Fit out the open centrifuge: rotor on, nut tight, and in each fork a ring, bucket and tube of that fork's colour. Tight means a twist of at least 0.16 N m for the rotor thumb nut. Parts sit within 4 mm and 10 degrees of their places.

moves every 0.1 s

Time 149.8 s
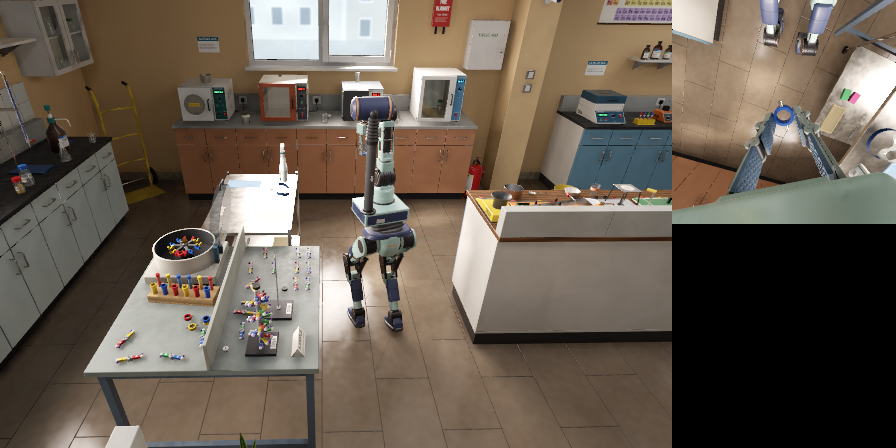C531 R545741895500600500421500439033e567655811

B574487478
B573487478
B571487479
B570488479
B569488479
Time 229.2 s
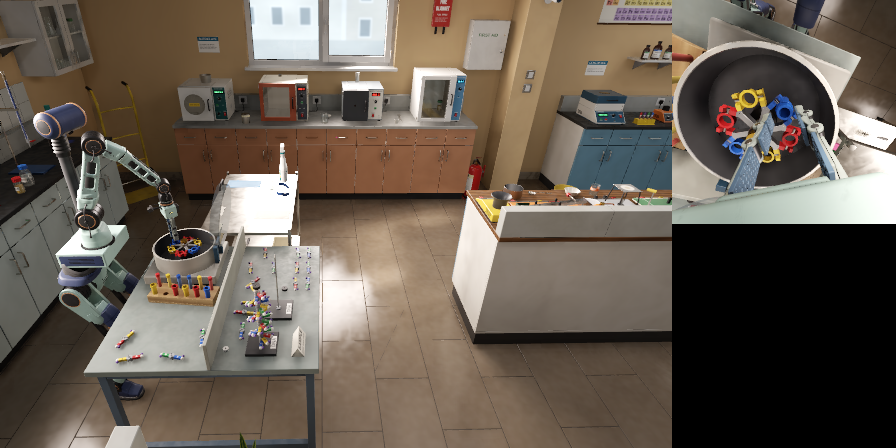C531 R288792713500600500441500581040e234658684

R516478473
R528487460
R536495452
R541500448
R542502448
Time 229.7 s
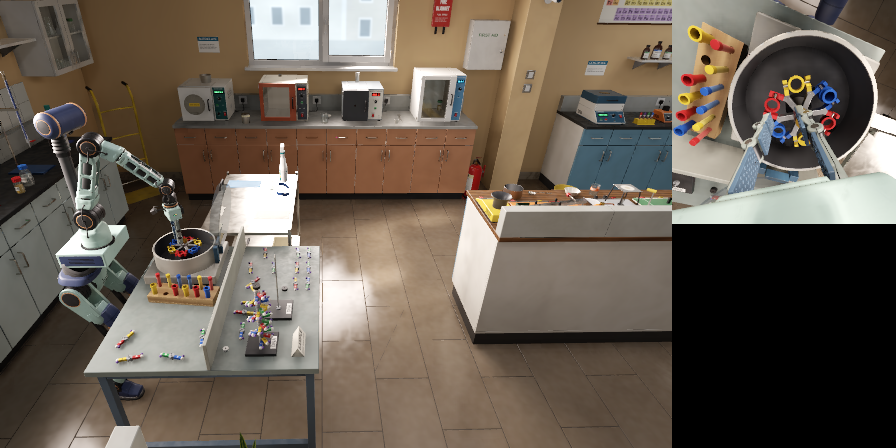C531 R303786692500600501441499581040e237659679

R540504448
R539505446
R538506444
R536508445
R537512447
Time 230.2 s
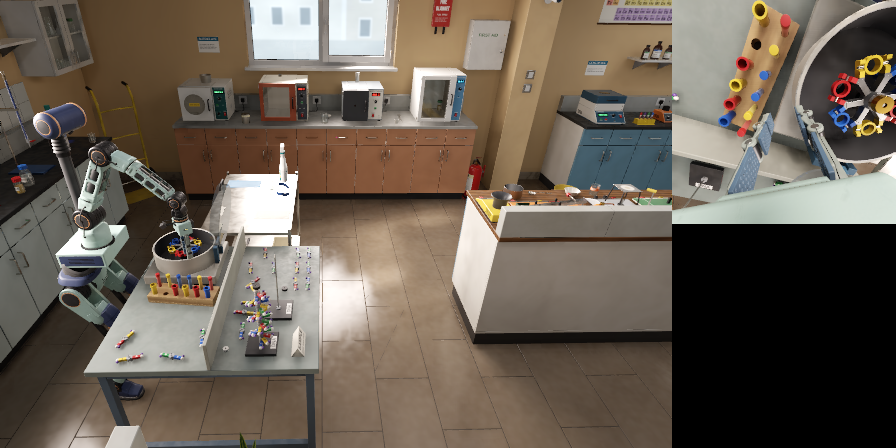C531 R324789663499600501441499581040e254666670

R538516449
R540521453
R541526456
R537533464
R530536473
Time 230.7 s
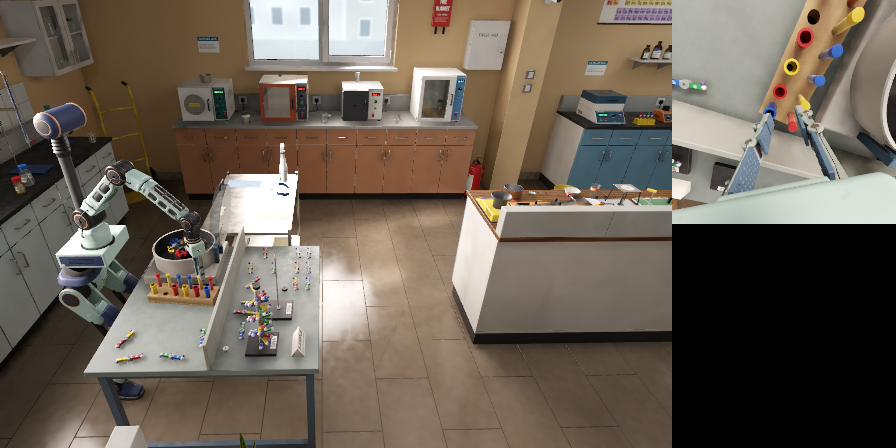C531 R344801638499600501441499581040e274684657

R518533486
R508527495
R502515501
hold
hold
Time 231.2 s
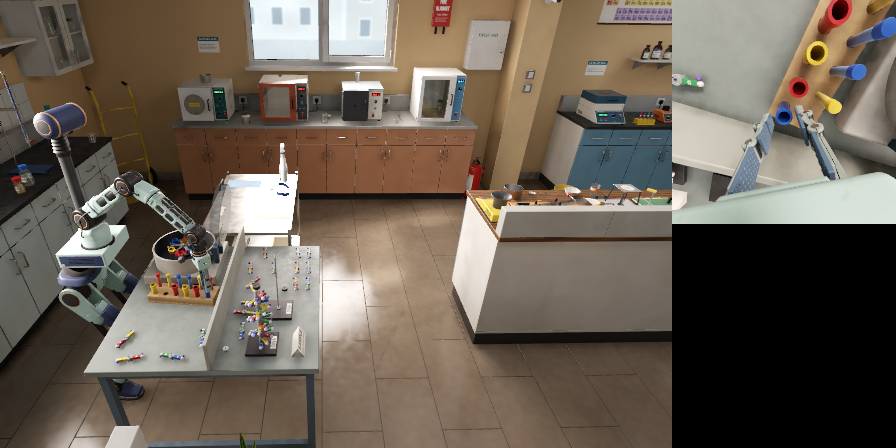C531 R349813635500600500441499581040e280692654

hold
R500500500
hold
R500500500500500500484
hold
hold
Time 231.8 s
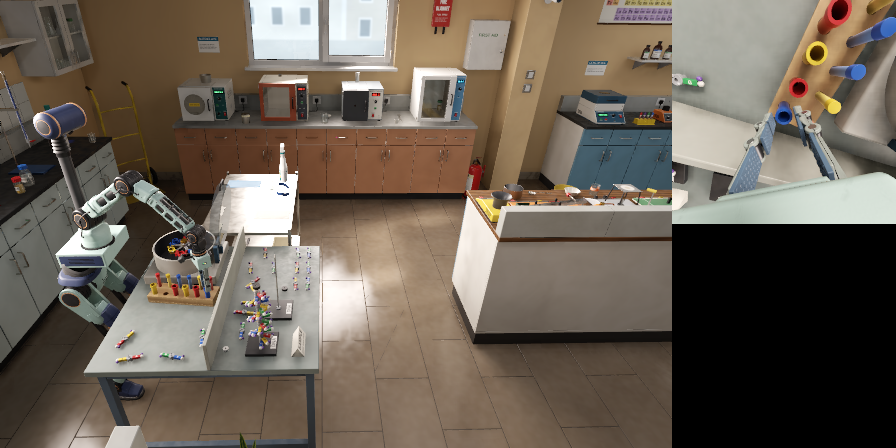C531 R349812635500600500441500581030e280692654

hold
hold
hold
R500493500500500500494
R500479500
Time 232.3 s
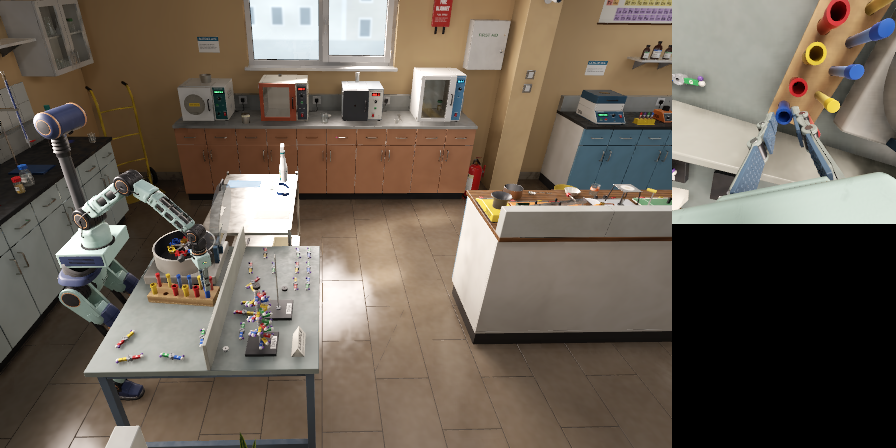C531 R349810635500600500441500581027e280691654

R499463502
R497450506
R494444512
R491442519
R485445528
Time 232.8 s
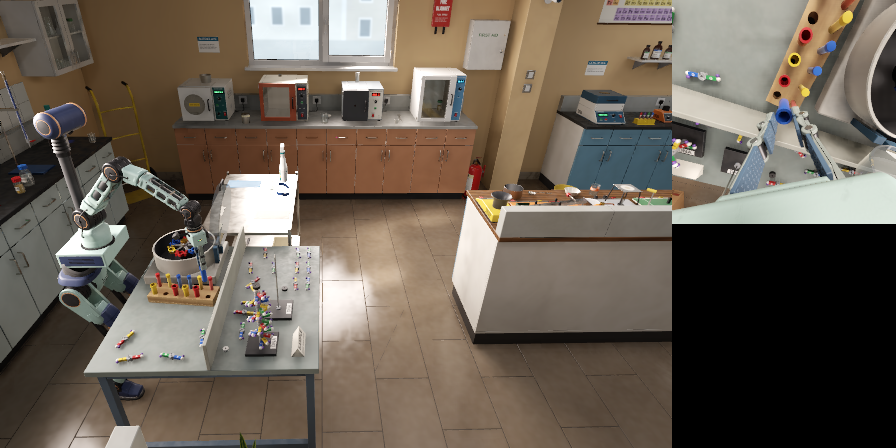C531 R346782641501600500441500581027e269678659

R479450535
R473458542
R469470548
R467482553
R468492557
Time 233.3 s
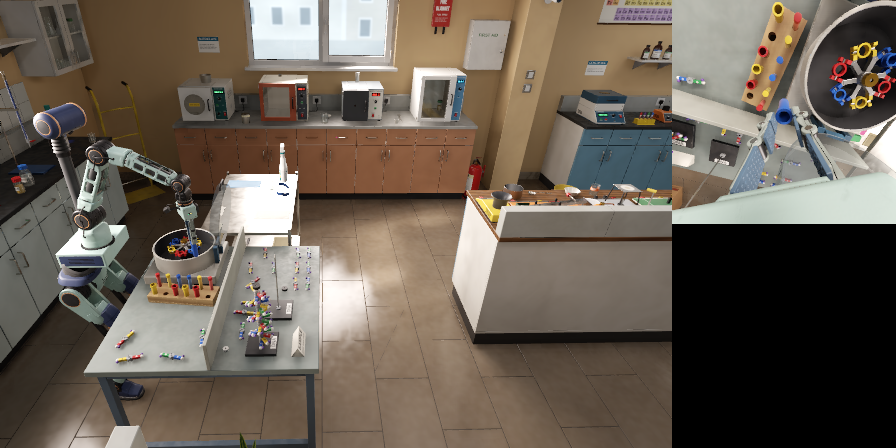C531 R331765666501600500441501581027e250664671

R470500560
R474505561
R478509556
R482514549
R488519535
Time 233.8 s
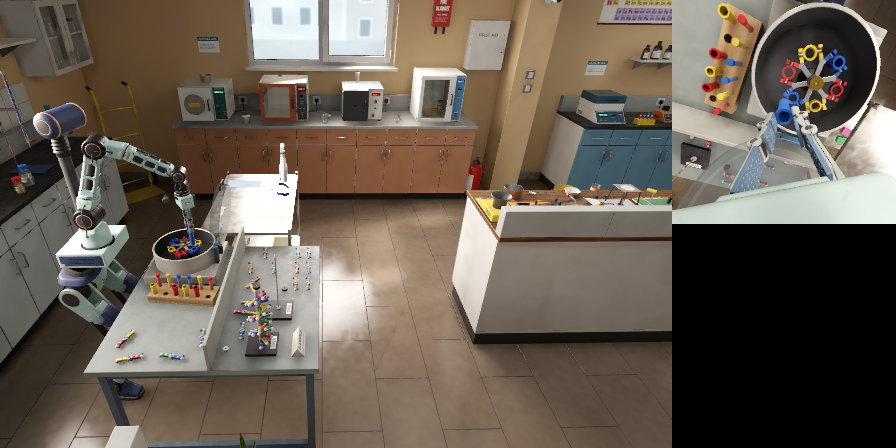C531 R318770695500600499441501581027e241660679

R493524519
R497521508
R499510502
hold
hold
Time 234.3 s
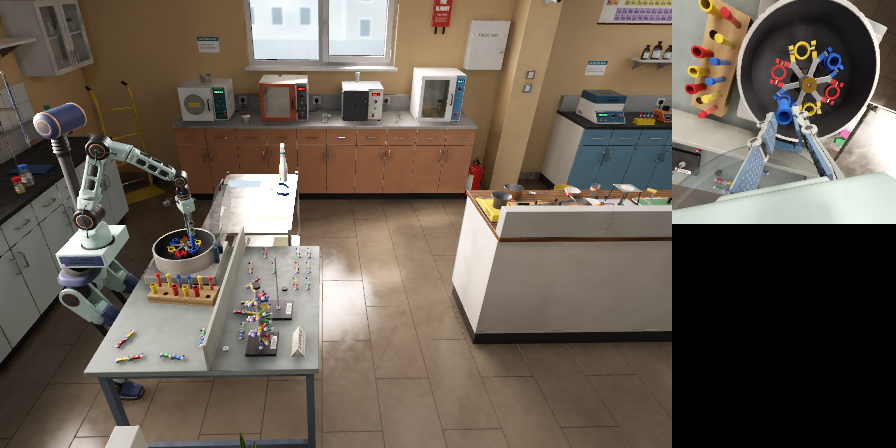C531 R317777698500600500441500581027e244661680

hold
R500504500
R499509500
R499513500
R500516500
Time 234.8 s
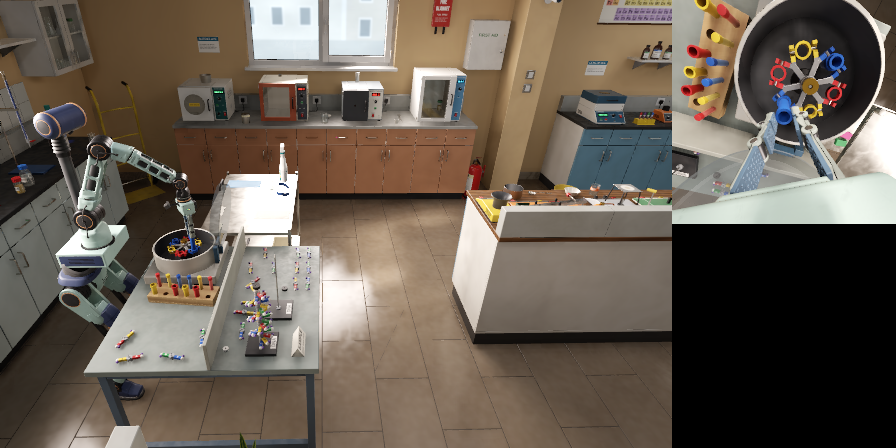C531 R317781698500600500441500581027e245662680

R501522501
R501528501
R500530501
R501528500
R501521500
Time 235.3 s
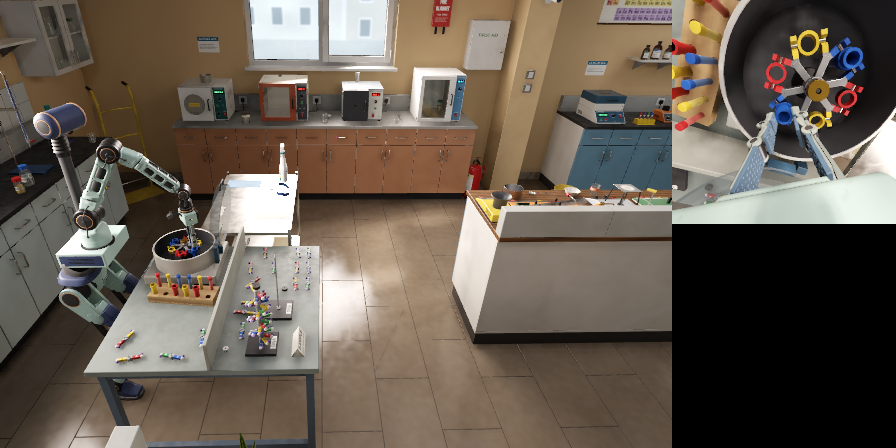C531 R317795698500600500441500581027e254666681

R500513500
R499505500
hold
R500500500
hold
R500500500500500500512
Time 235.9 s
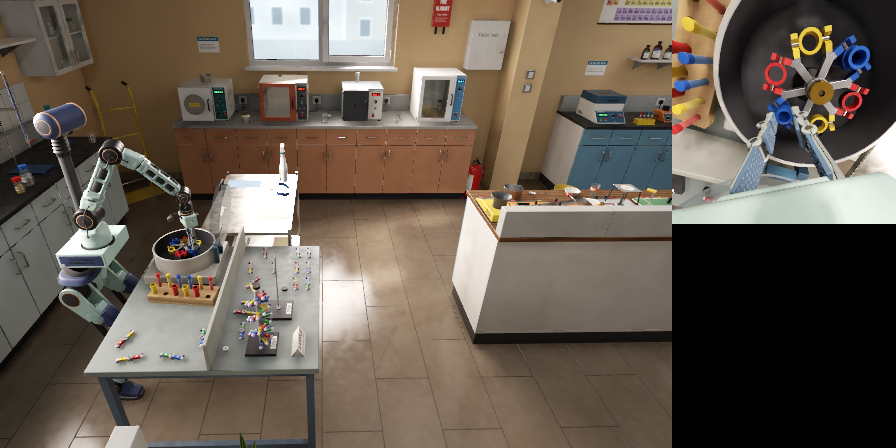C531 R317798698500600500441500581027e256667682

hold
hold
hold
R500498500
R500488499
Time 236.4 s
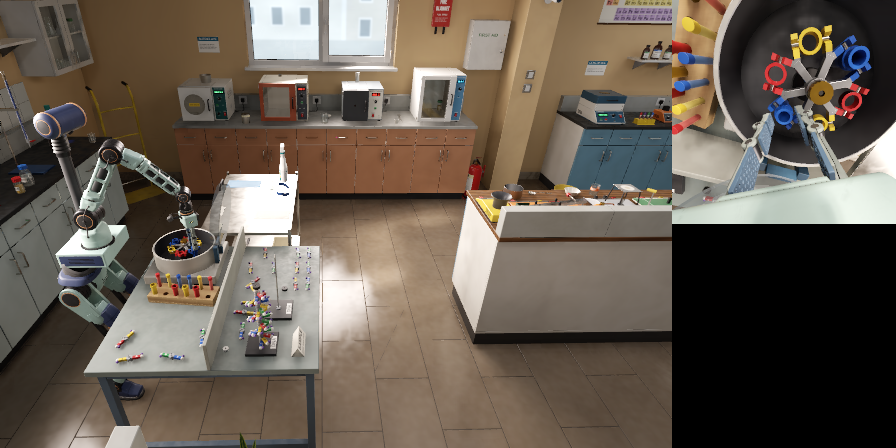C531 R317797698500600500441500581039e255667682

R497478496
R490476487
R483482475
R477491461
R472498450
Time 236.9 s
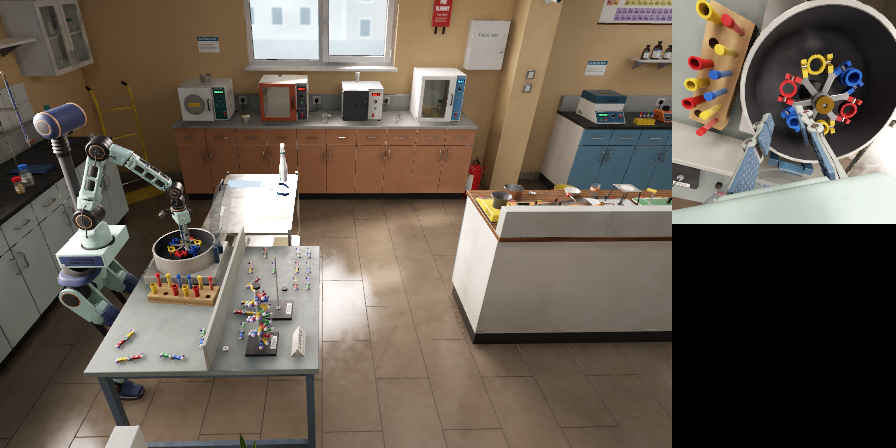C531 R310788688500600500441500581039e244661678

R471504443
R472507442
R472512443
R470516445
R470521448
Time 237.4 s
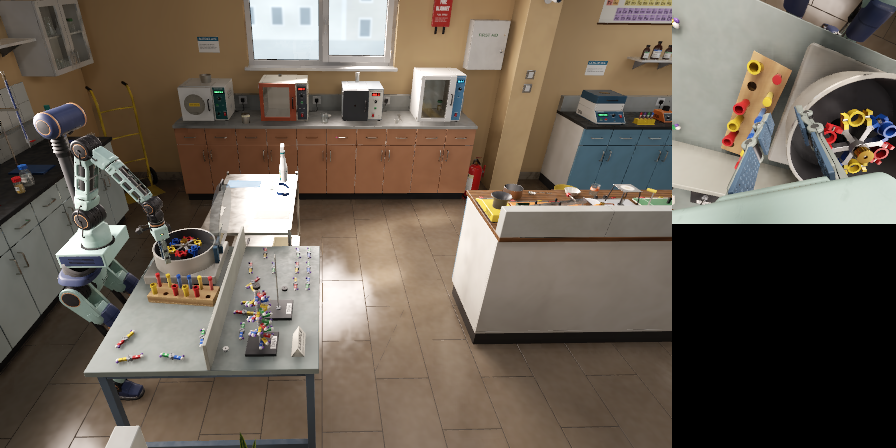C531 R295793658500600501441499581039e236659670

R472525450
R478531460
R486535473
R493532486
R497526495
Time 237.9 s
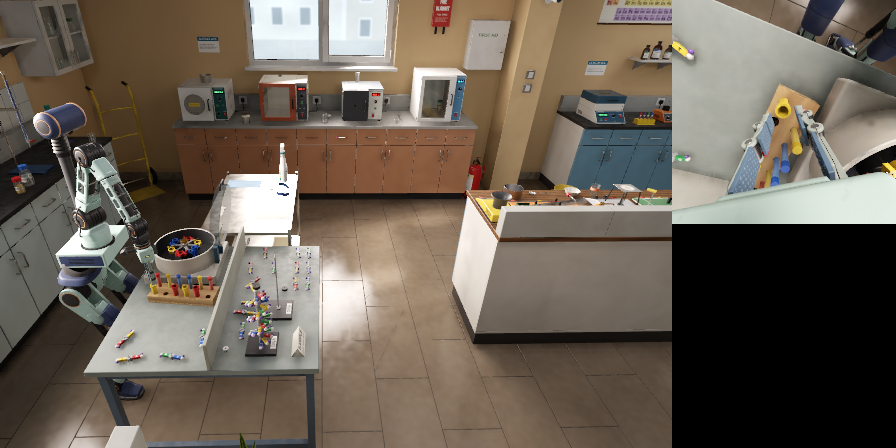C531 R284809640500600501441499581039e244663660

R500514499
R501504500499500500500
hold
R500500501
R500500500500500500484
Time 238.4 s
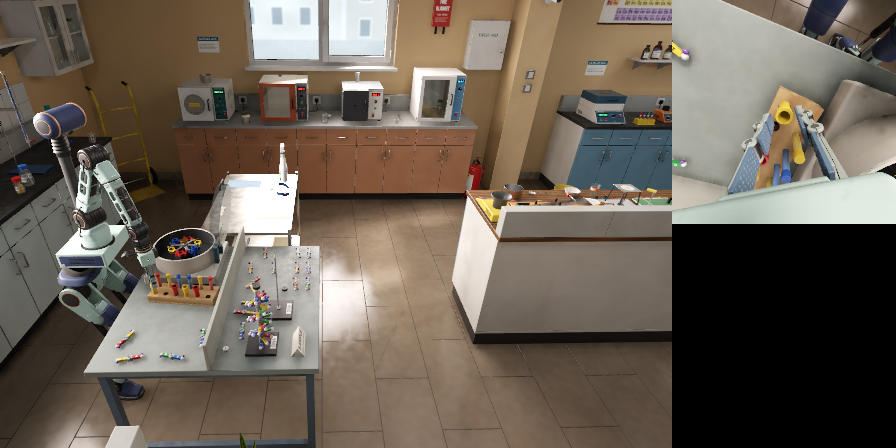C531 R284813640500600500441500581039e248665659

hold
hold
hold
hold
R500500500500500500494
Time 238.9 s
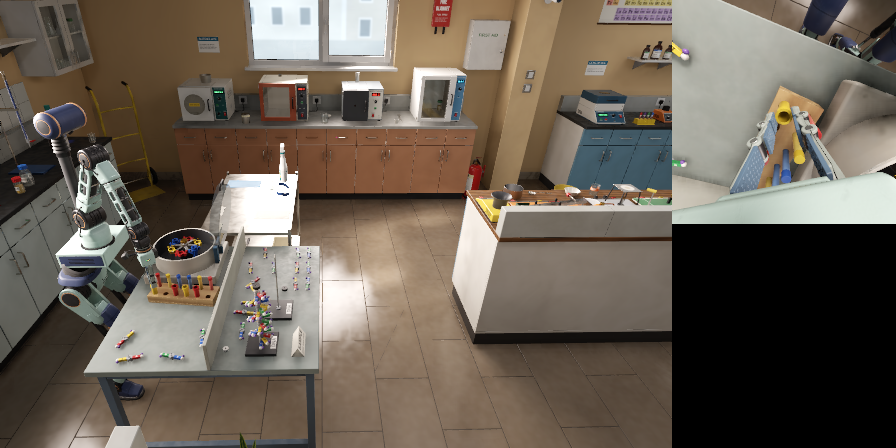C531 R284813640500600500441500581027e248665659

R500498500
R500487500
R500473501
R502460503
R506452507
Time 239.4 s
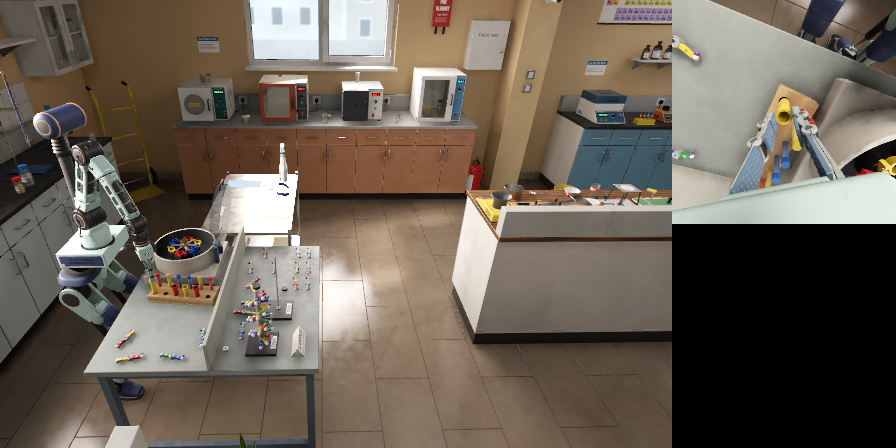C531 R285802640500600500441500581027e239661663

R512447515
R517446524
R520452534
R522460542
R522470551
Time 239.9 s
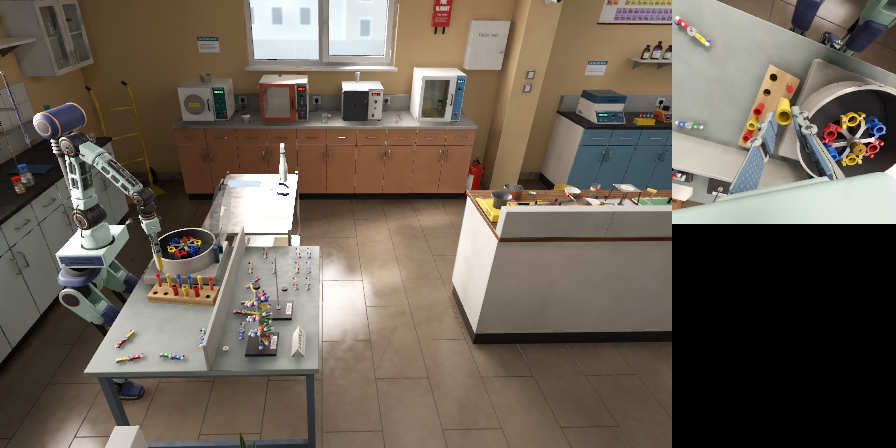C531 R294776655500600499441500581027e224656673

R521480556501501500500
R522486559
R522490560
R523493559
R523493559
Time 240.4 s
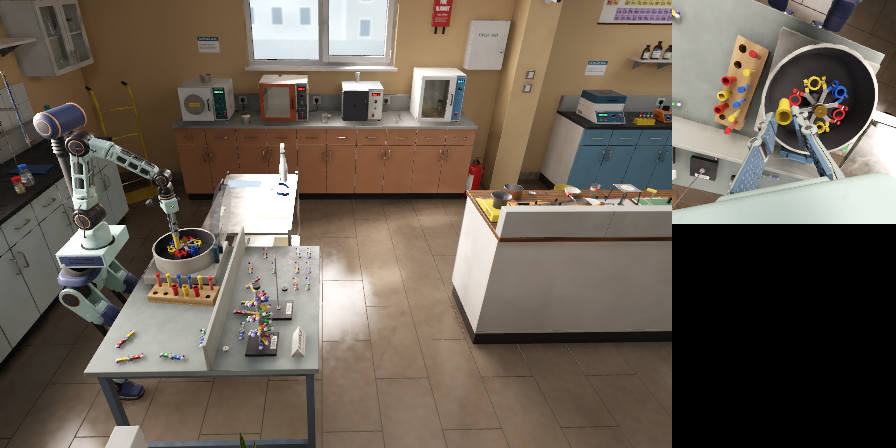C531 R305768685500600499442501581027e229657677

R523495558
R522499557501501500500
R518508549
R513516538
R507522523
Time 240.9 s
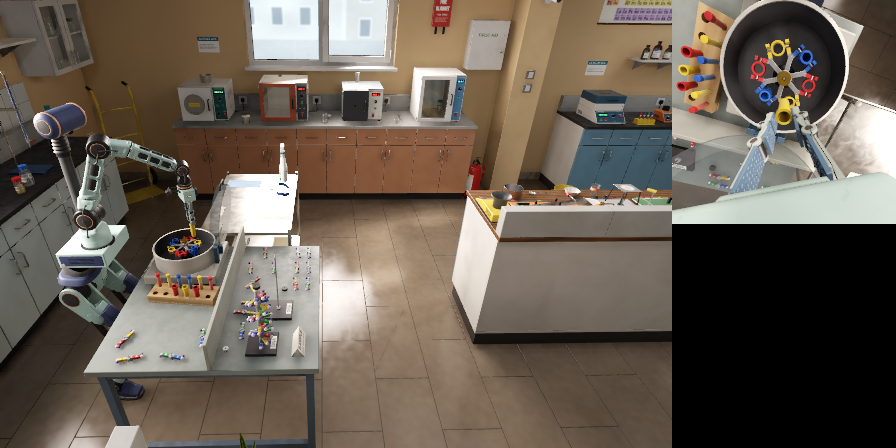C531 R316770713499600499443500582027e244661682

R503524511
R501516503
hold
hold
hold
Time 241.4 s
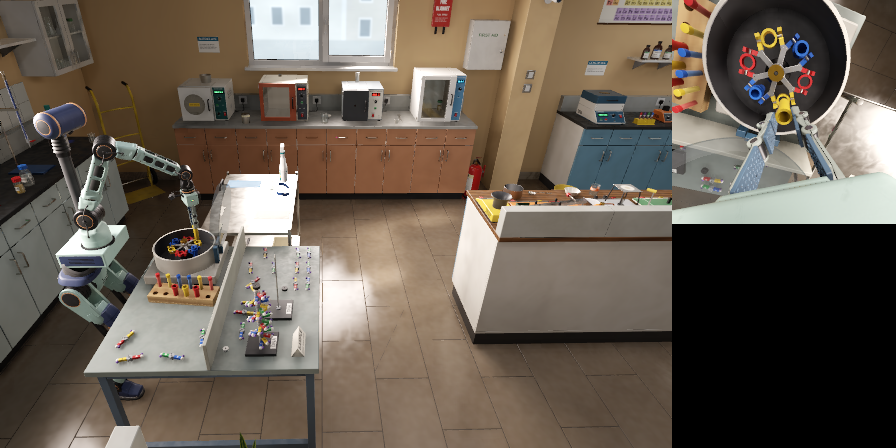C531 R317777715500600500443500582027e248663683

R500504499499500499500
R499509498
R499513499
R500516499
R501523500
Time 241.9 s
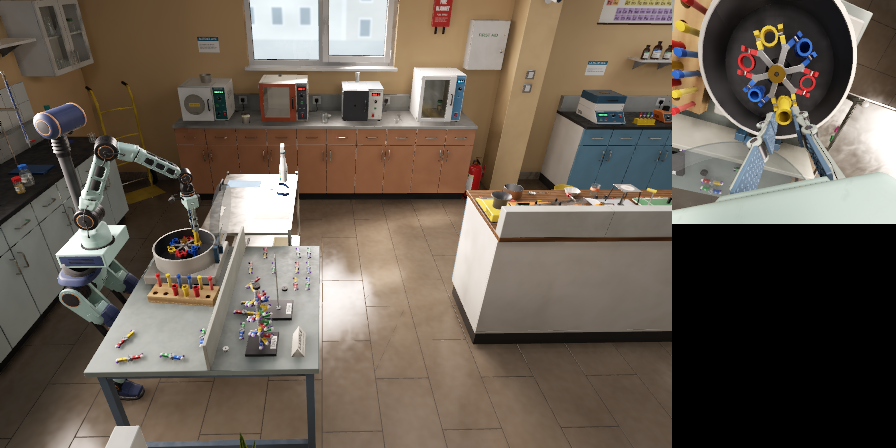C531 R316782715501600499443501582027e250664684

R500529500
R500530500
R500528501500500499500
R500521501
R500512500
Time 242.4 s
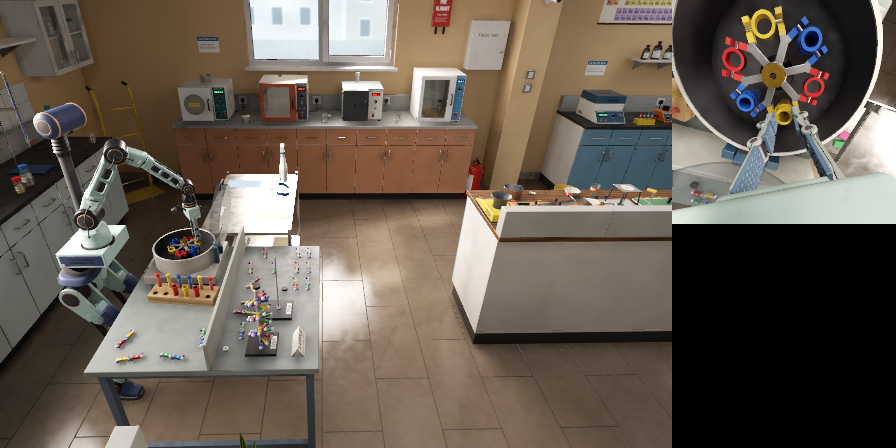C531 R317797715501600499442502582027e257668686

R499505499
hold
R500500500
hold
R500500500500500500512
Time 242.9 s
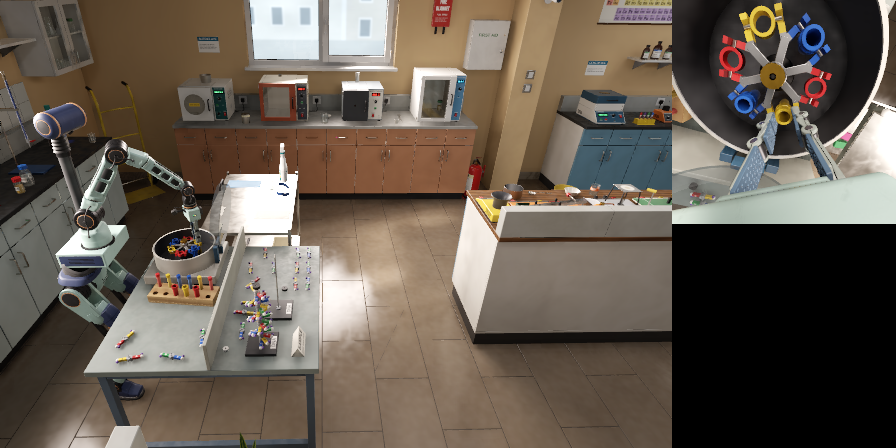C531 R316798715501600499442502582027e258669686

hold
hold
hold
R500498500
R500488499
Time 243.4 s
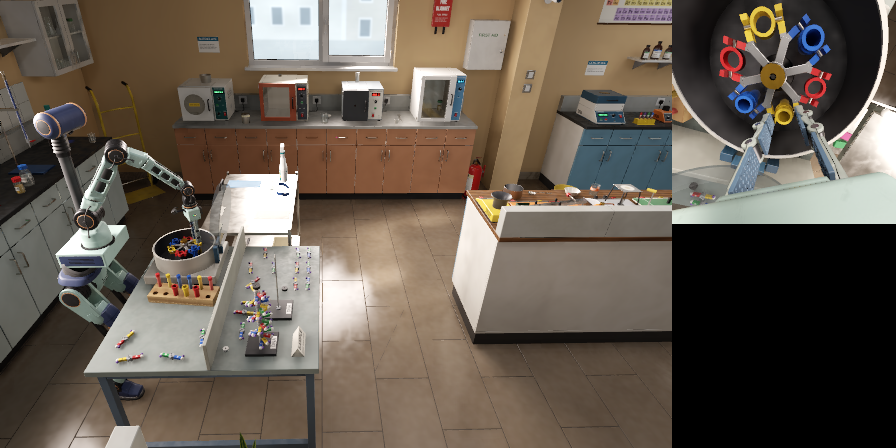C531 R316797715501600499442502582039e258669686

R501479496
R502477484
R504481471
R506488455
R507494443
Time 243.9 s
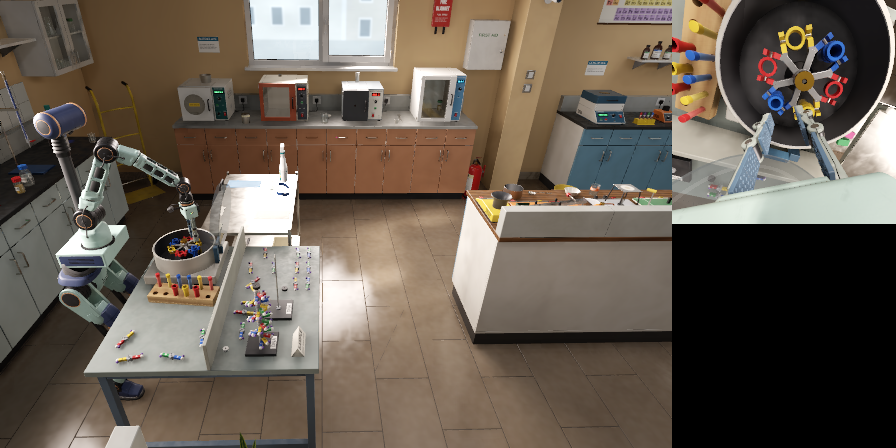C531 R318788700501600499442501582039e251665680

R507499438
R505502438500500501500
R504506439
R504510438
R504513440
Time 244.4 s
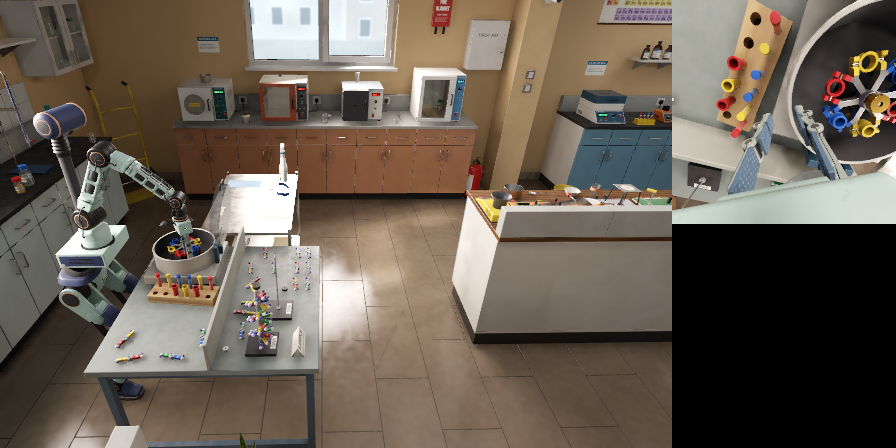C531 R321790667500600500442500582039e252665669

R503516440
R504521441
R504525446
R504531457
R503534469
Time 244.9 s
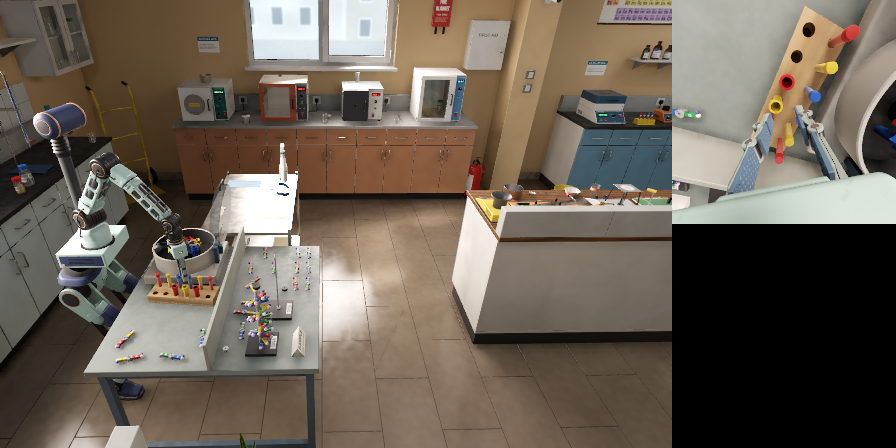C531 R323804639500600500442500582039e260672656

R502531485499500500500
R501523496
R500512500
hold
R500500501
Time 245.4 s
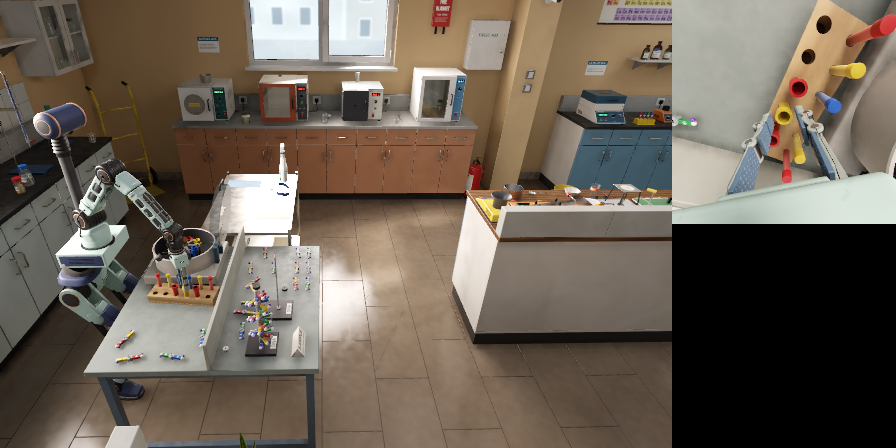C531 R323812637500600500442500582039e265678652

hold
R500500500
hold
R500500500500500500484
hold
hold
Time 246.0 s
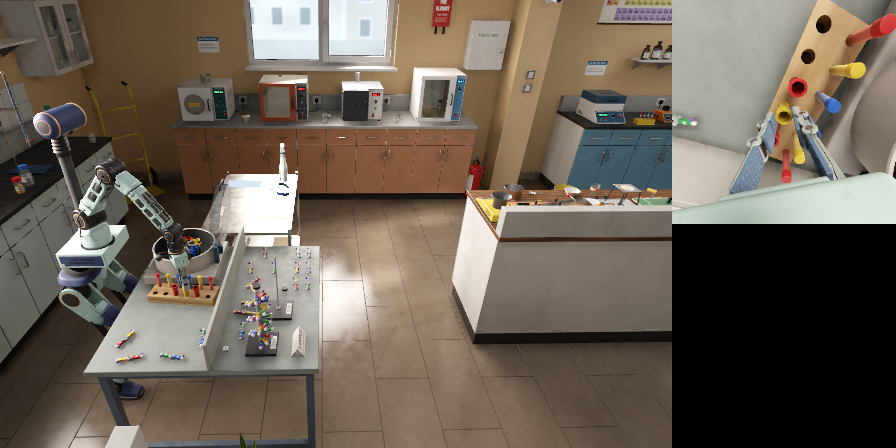C531 R323812637500600500442500582028e265678652

hold
hold
R500500500500500500494
R500493500
R500480500
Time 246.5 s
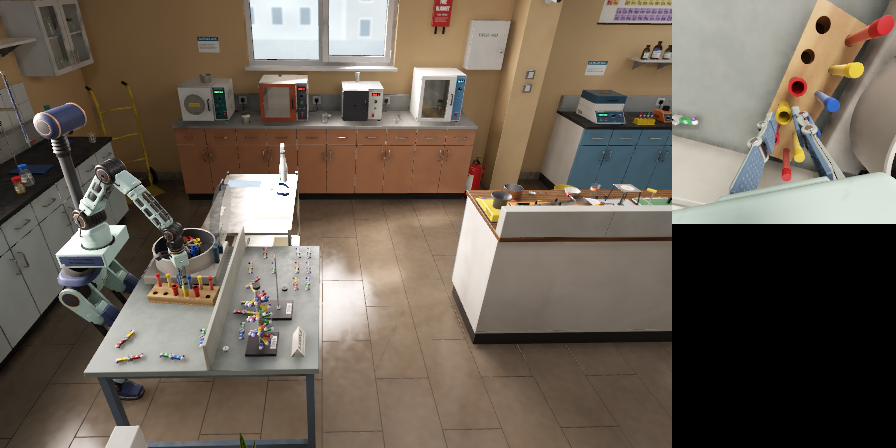C531 R323810637500600500442500582027e265677652

R500464501
R500452503
R496447510
R489448521
R481453533
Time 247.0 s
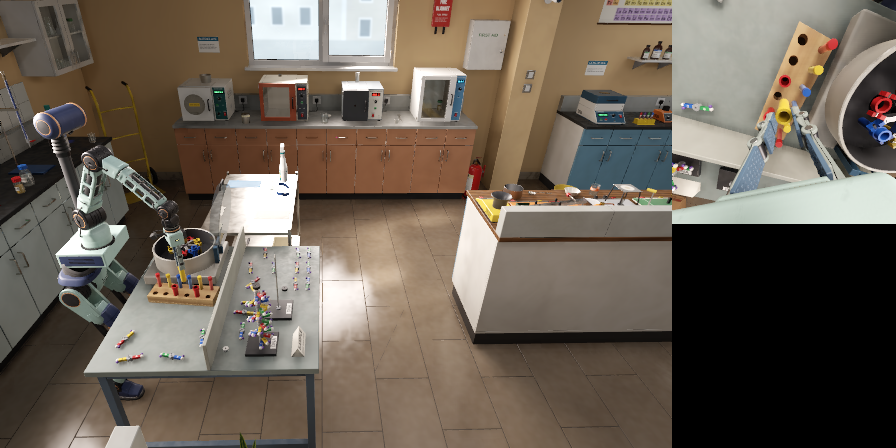C531 R320785643501600499443501582027e251666659

R475459541
R471468546
R469474551501500501500
R470480553
R470485555
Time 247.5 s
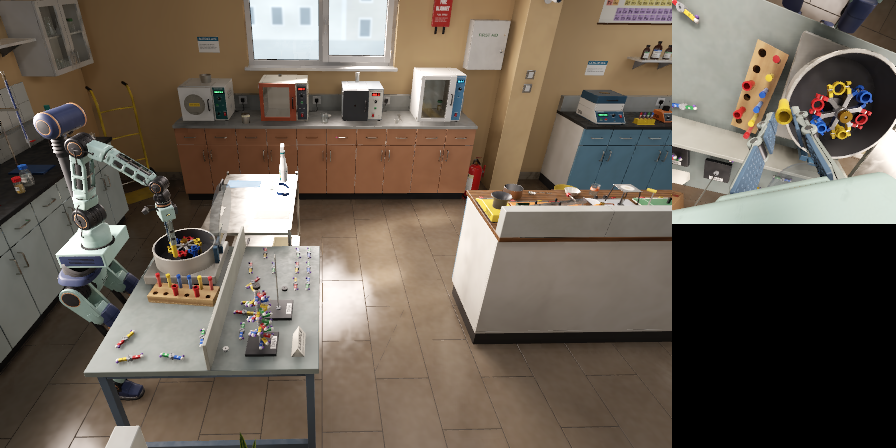C531 R305769669501600499443501582027e229657673

R470491556
R469496557
R471502551
R474509540
R481517527
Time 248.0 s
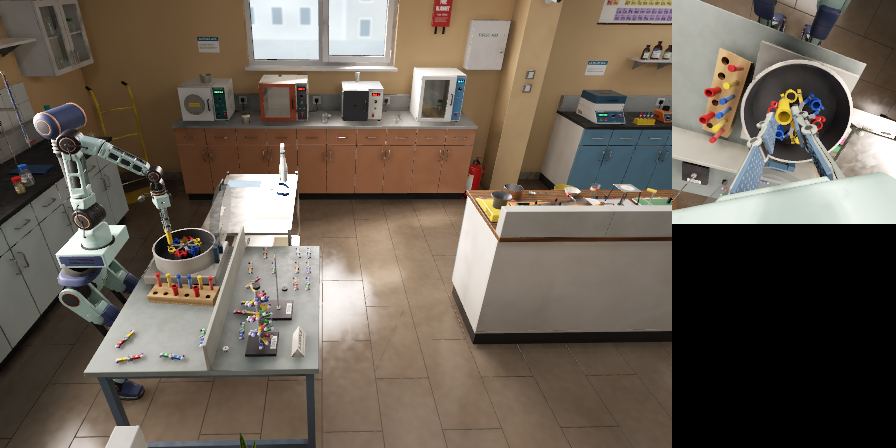C531 R289770695500600499443501582027e216655679

R490523514
R496521505
R499511502
R500502501501500500500
hold
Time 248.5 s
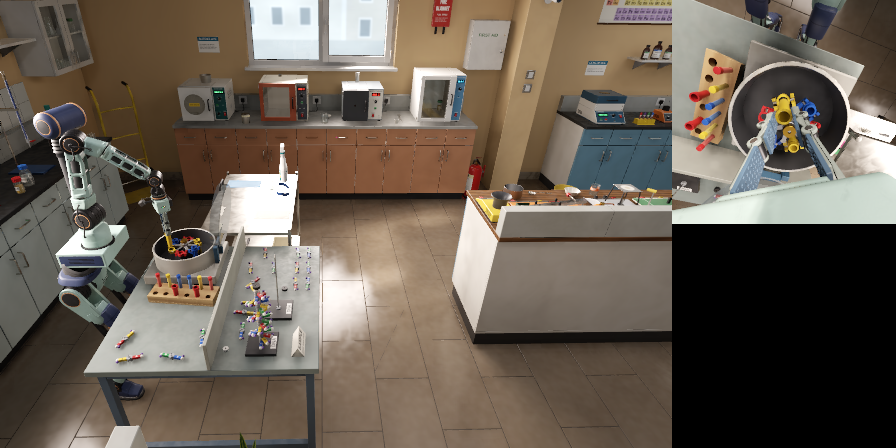C531 R288777697500600500443500582027e219655679

hold
R500504500
R500509500
R500513500
R500516500
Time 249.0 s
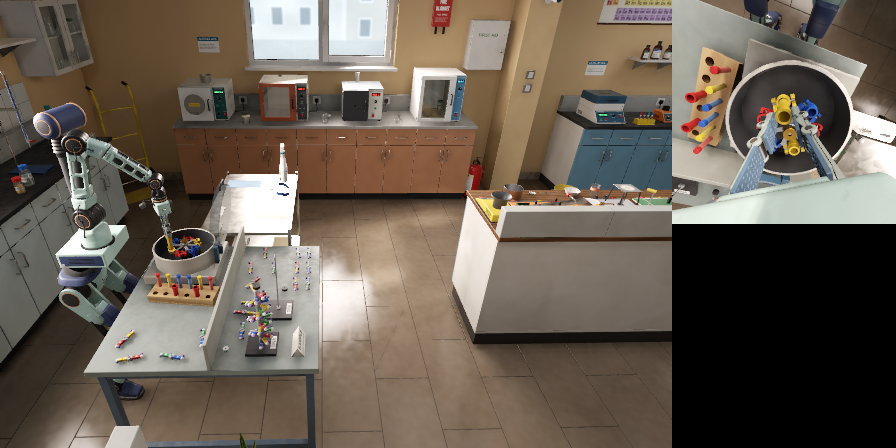C531 R288781697500600500443500582027e221656679

R500523500
R500529501
R500530501
R499527500
R500521500
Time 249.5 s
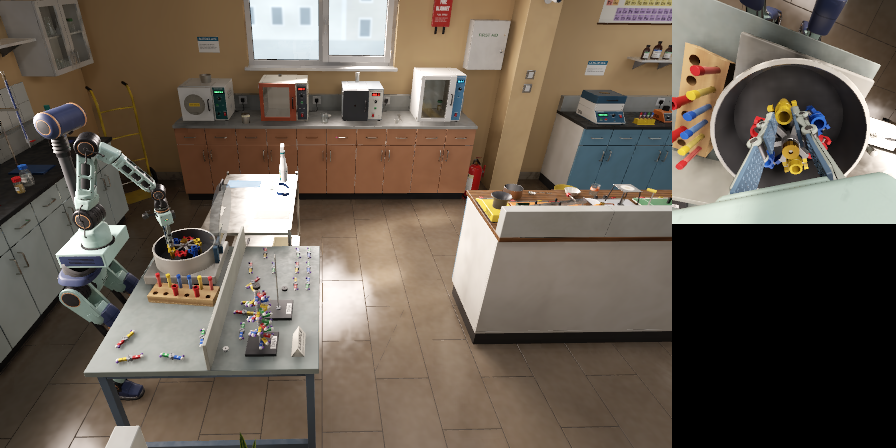C531 R288795697500600500443500582027e233658678

R500513500
R500505500
R500501500
R500500500
hold
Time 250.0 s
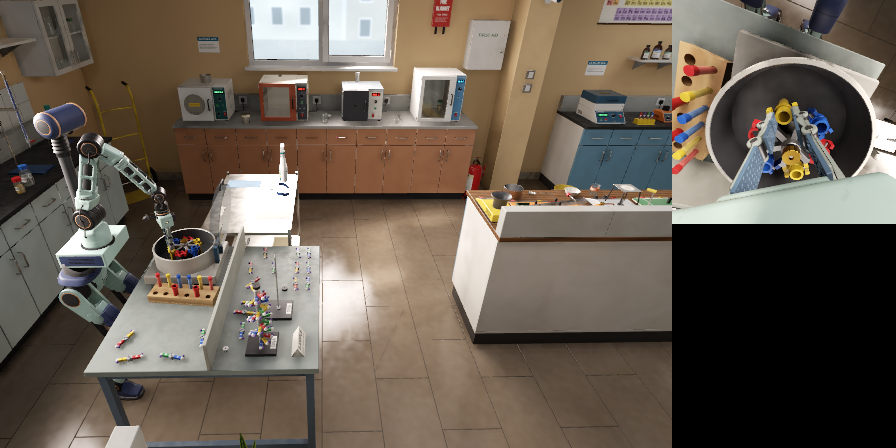C531 R288798697500600500443500582027e237659678

R500500500500500500512
hold
hold
hold
R500498500
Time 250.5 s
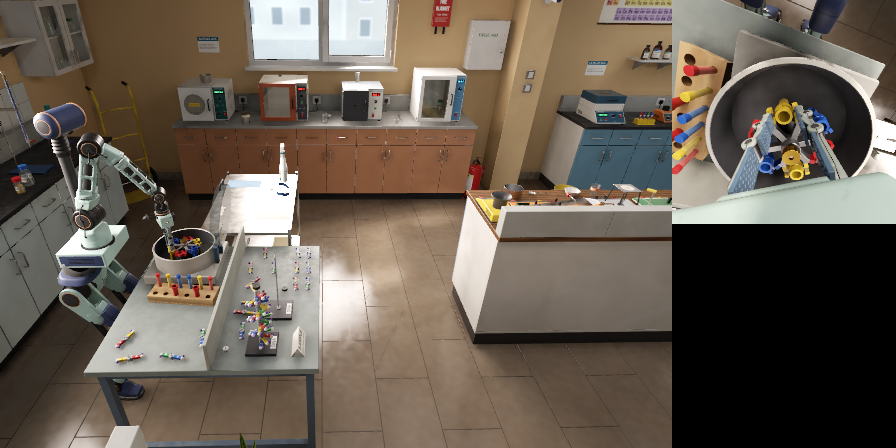C531 R288798697500600500442500582040e237659678

R500489499
R501479496
R505477485
R509481472
R515488457
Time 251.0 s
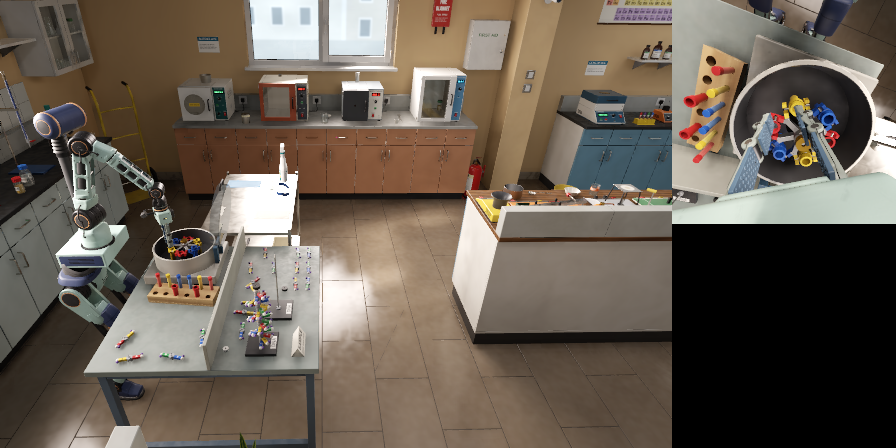C531 R290788689500600500442500582040e229657677

R518495448
R520503443
R520508442499500500500
R520514443e524509476
R520518444
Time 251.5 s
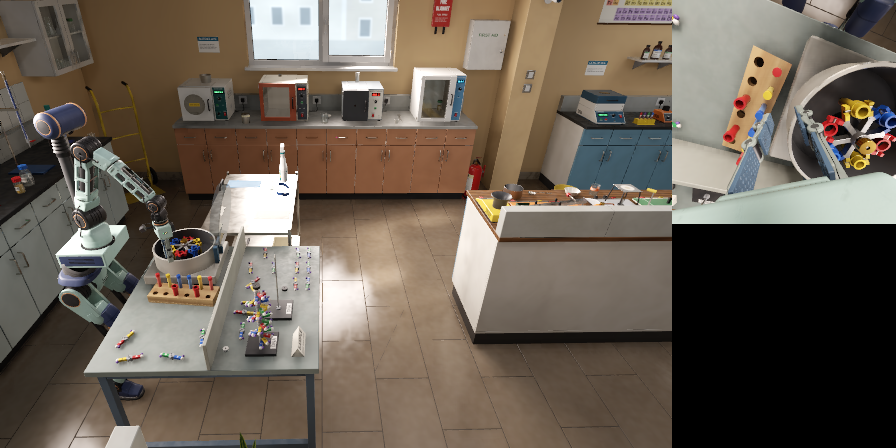C531 R301792659499600501443499582040e237660668

R520523447
R521527451
R518532461
R514535472
R508532486
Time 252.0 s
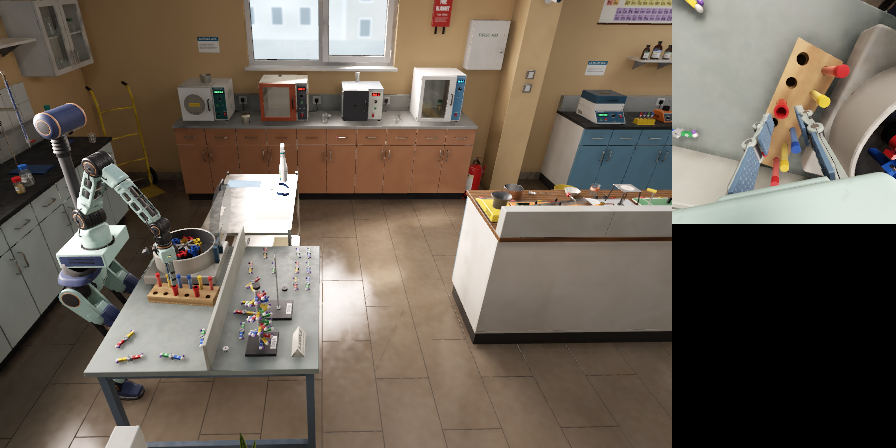C531 R310808638499600501443499582040e254670653

R503524497
R500513501
R500504501
hold
hold
hold
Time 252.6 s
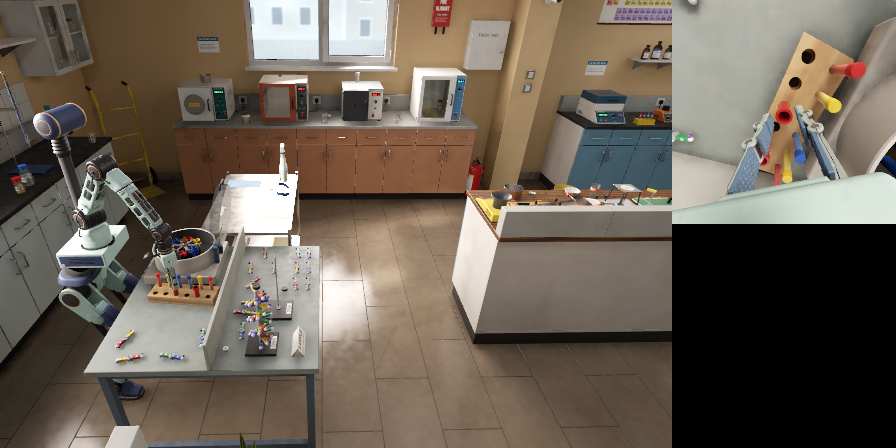C531 R310812638500600500442500582040e258673651

R500500500500500500484
hold
hold
hold
R500498500
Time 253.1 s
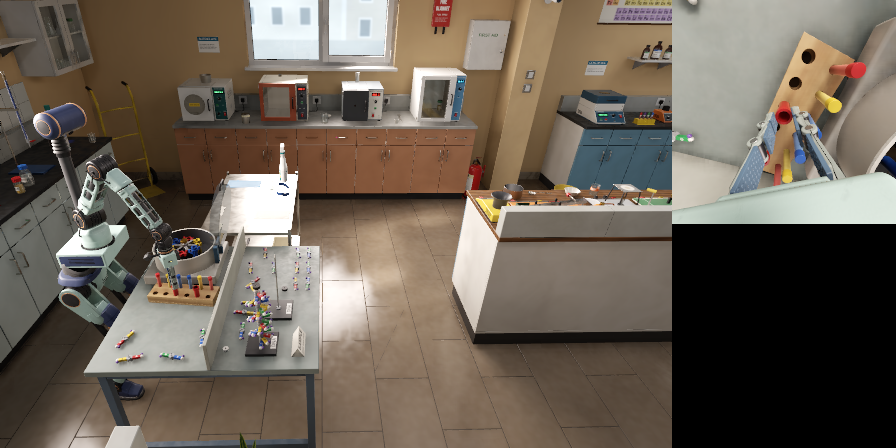C531 R310812638500600500442500582027e258673651

R500487500500500500494
R499472501
R496458504
R493449509
R487446518
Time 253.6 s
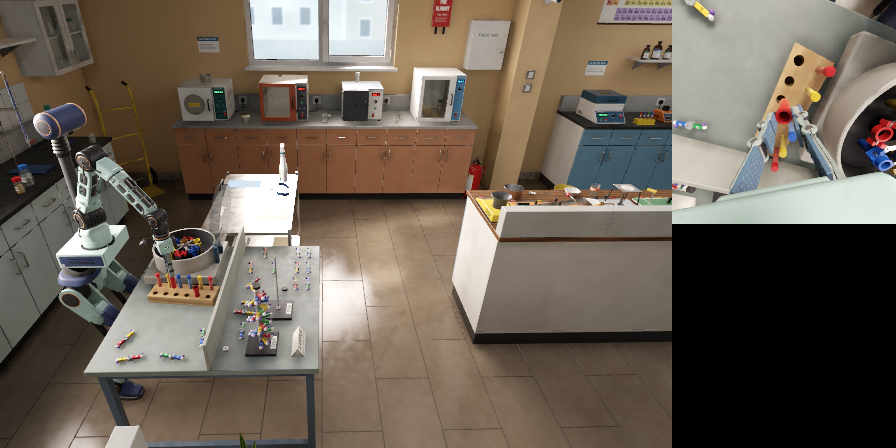C531 R308793640501600500443500582027e247665657

R483447528500501501500
R484454539
R488461549
R492471557501501501500
R495479562
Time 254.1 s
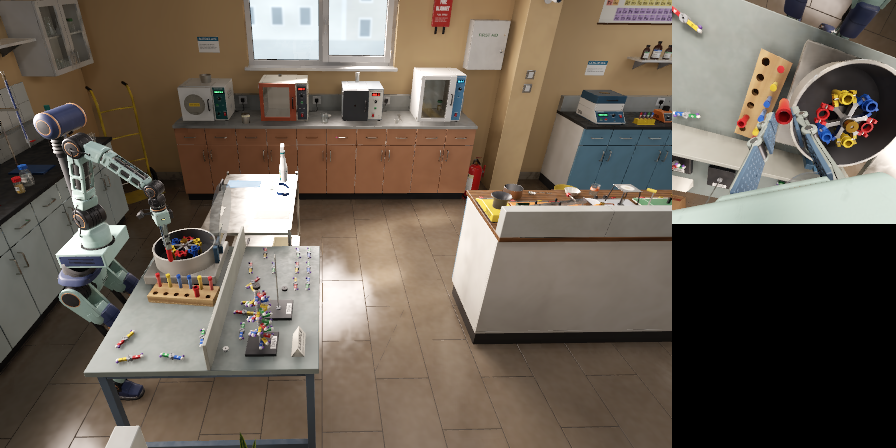C531 R301772665500600499444501583027e227657672

R497485564501501500500
R497488565501501500500
R497490565501501500500
R498492565
R499496565501501501500
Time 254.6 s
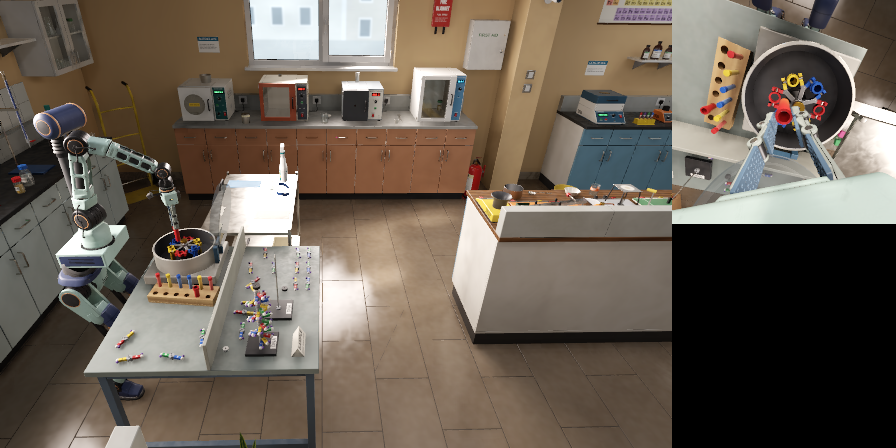C531 R300766699500600499445501584027e224656678

R501501563
R503509556501501500500
R504518545
R503524530
R502525514
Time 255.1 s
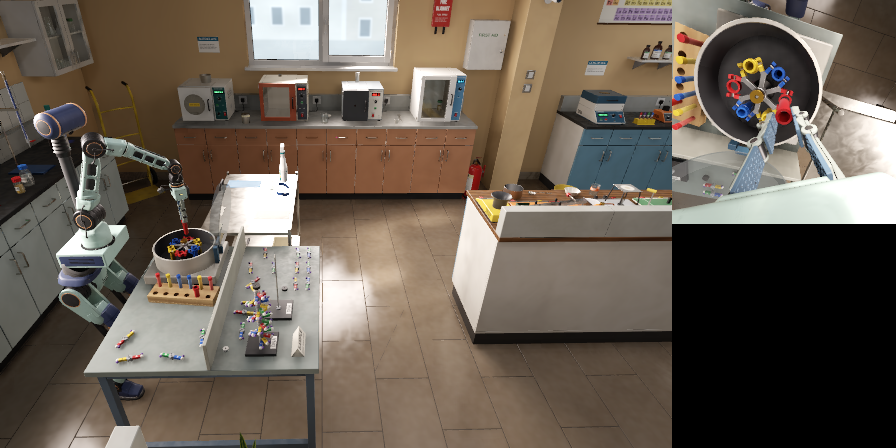C531 R301774723499600499446501584027e238659681

R501517504
hold
hold
R500499500
R500500500
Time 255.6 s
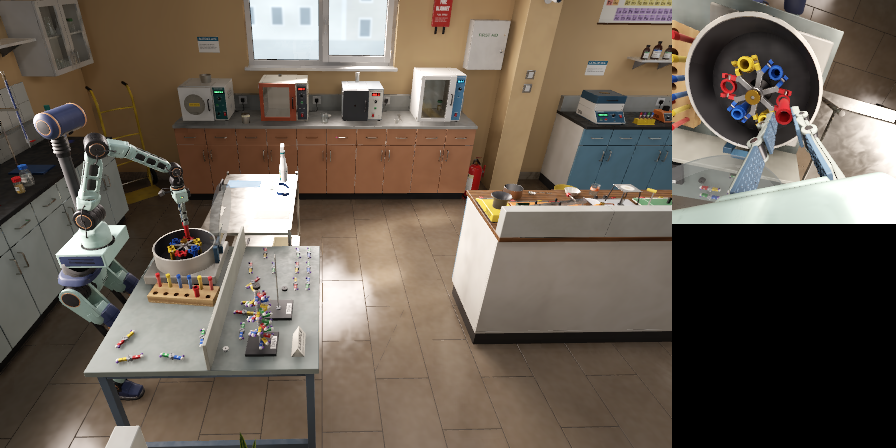C531 R301777723500600500446500584027e240660681

R500504499500500499500
R500509498
R500513498
R501516499
R501522500
